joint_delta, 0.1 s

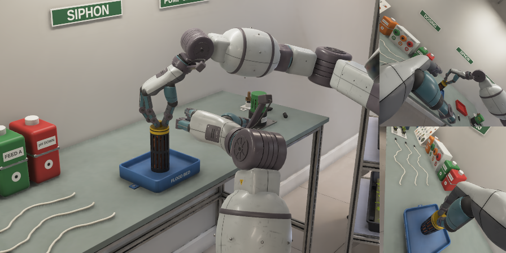R joints 127 62 -79 97 83 -66 15, 825 -327 180, 1 0 -100, 92 38 1, 5, tips 22 39 153, 30 62 154, 5 66 154. L joints 71 17 -23 142 38 -76 96, 588 -79 299, 9 -97 -23, -100 -8 -5, 119, tips 21 14 152, 30 -130 154, 6 -130 154. Torso joints 287. Base. Camera 315 1092 747, 26 -90 -36, -96 -28 0

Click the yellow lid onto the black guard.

R493500499499497506499495t501516495i500493497m501490495 L500500499498500501499500 B500500500
